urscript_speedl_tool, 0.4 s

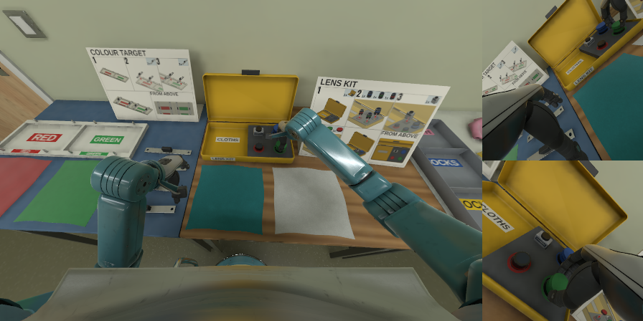R 158 490 427, 0 100 0, 9 0 100, 35, tips 16 21 124, 22 69 125, 3 72 125. L -184 444 231, 0 100 -4, 0 -4 -100, 96, tips 15 12 123, 21 -106 124, 4 -106 125. Base. Head 0 55. Camera 556, 0 82 57, 100 0 0

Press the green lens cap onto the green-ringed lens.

speedl(in_tool([0.000, 0.000, 0.019, 0.00, 0.00, 0.00]), a=5) # right
rq_move(203) # right
set_thumb([0.000, 0.000, 0.000]) # right
set_index([0.000, 0.000, 0.000]) # right
set_middle([0.000, 0.000, 0.000]) # right
speedl(in_tool([0.000, 0.000, 0.000, 0.00, 0.00, 0.00]), a=5) # left
rq_move(0) # left
set_thumb([0.000, 0.000, 0.000]) # left
set_index([0.000, 0.000, 0.000]) # left
set_middle([0.000, 0.000, 0.000]) # left
set_base([0.000, 0.000, 0.000])
set_head([0.00, 0.00])
